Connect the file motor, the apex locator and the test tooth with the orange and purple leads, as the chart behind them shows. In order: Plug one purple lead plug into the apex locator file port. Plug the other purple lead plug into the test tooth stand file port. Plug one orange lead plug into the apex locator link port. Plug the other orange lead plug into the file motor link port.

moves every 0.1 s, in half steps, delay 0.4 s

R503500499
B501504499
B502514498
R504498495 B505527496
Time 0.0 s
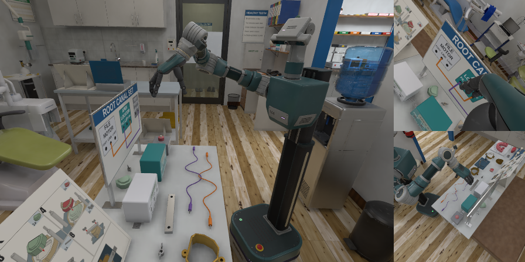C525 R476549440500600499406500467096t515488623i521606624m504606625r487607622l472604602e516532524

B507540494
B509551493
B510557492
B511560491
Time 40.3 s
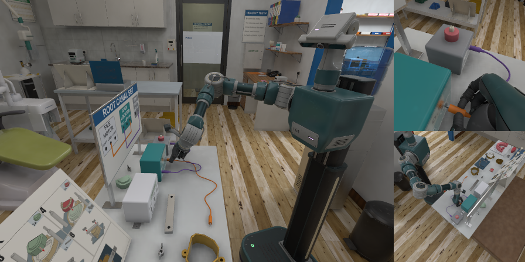C525 R472637456454587483503521598000t518536606i518556608m507545563r489543556l478542551e525555503

R483494493t503519488
hold
hold
R485496494
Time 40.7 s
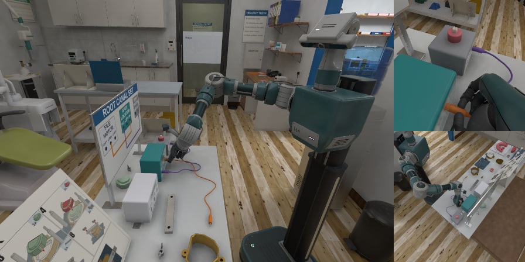C525 R470637456454587483503521598000t518536605i518557608m507545563r489543556l478542551e525556502

hold
R491496496e500490496
R499498497e500494500
R505498498e502494505
R508498497e502496505
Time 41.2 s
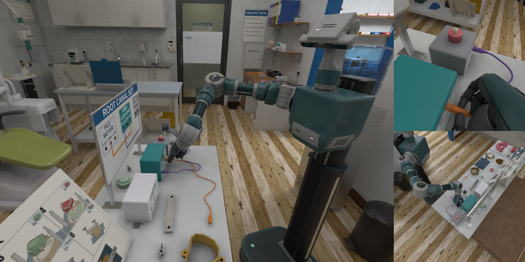C525 R469637456454587483503521598000t516537605i518557608m507545563r489543556l478542551e525556502

R508498497e501500503
hold
hold
Rt501510494i502489493
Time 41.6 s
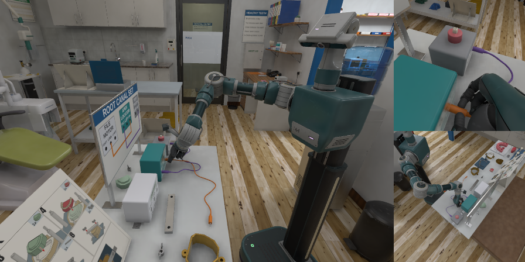C525 R470637456453587483503521598000t517536605i518557608m507545563r489543556l478542551e525555502

Rt499500500i500499500
Rt500499500i500501500
Rt500498500i500501500
Rt500498500i500502499
Rt500497501i500502499
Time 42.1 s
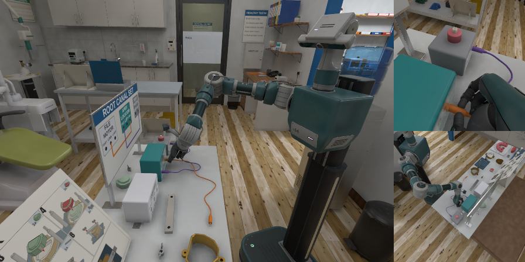C525 R470637456453587482503521598000t518536605i518557608m507545563r489543556l478542551e525554502

Rt500492501i499509499m500499504r500499504l500498502
Rt500494501i499509499m500498507l501497503
Rt500496500i499505500m500499509r500498507l501498505
hold
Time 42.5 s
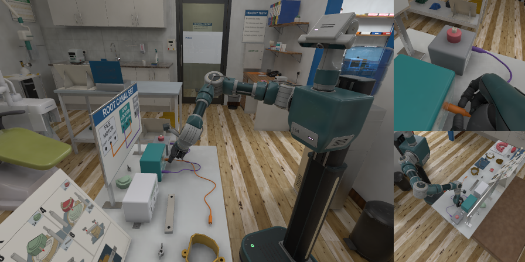C525 R470637456453587482502521598004t517534606i518560608m507545563r489543556l478542551e525554502

Rm499501504r500501503l500500503
Ri500499500r500500502
Rm500500502r500500502l500500502
Rr500499502
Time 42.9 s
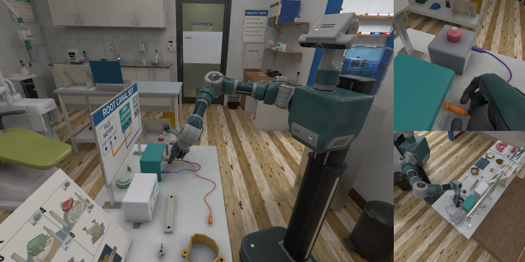C525 R470637455453587482502521598014t517527607i517568608m507543571r490541562l479539555e525554502

Rm500500501l501500502
R504492500
R509484499
R519474497500498500500
R527466492502496501500
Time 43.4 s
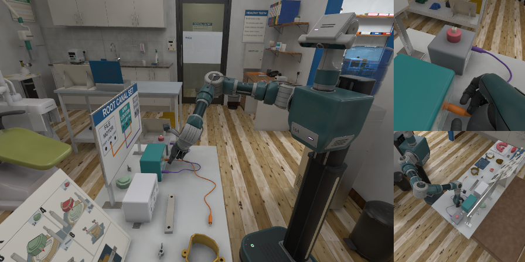C525 R470637456453587482502521598014t517527606i517567608m506543574r490541565l478539559e525554502

R534466480502490501500
R539472464502480501500
R540482452504472500500
R540490441506466500500
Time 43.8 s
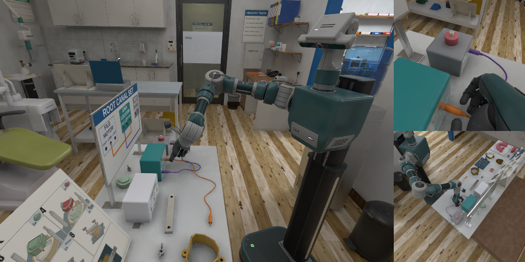C525 R473633455454587482502521598014t517527606i517567608m506543574r490540566l479539560e526553504

R540496436506462500500
R538498434504460502500
R539498434504460502500
R539498434506460502500
